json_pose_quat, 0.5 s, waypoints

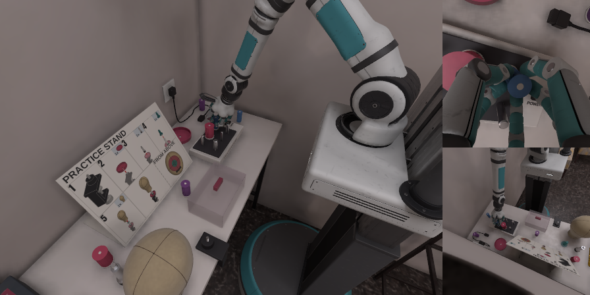R 587 -165 103, 38 -12 -92, -55 -83 -12, 22, tips 0 -19 147, 20 -7 146, 11 15 146, -11 16 147, -18 -6 146. Base. Camera 204 607 772, 30 -65 -70, -90 -44 3
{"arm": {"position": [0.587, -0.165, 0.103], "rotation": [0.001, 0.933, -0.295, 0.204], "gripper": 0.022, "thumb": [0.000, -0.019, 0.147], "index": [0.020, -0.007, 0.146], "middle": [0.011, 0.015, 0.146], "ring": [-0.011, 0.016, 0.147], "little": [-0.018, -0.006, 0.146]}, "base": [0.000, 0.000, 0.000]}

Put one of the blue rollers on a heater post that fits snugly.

{"arm": {"position": [0.587, -0.166, 0.099], "rotation": [0.001, 0.933, -0.295, 0.205], "gripper": 0.024, "thumb": [0.000, -0.020, 0.147], "index": [0.021, -0.007, 0.146], "middle": [0.011, 0.016, 0.147], "ring": [-0.012, 0.016, 0.148], "little": [-0.019, -0.006, 0.147]}}
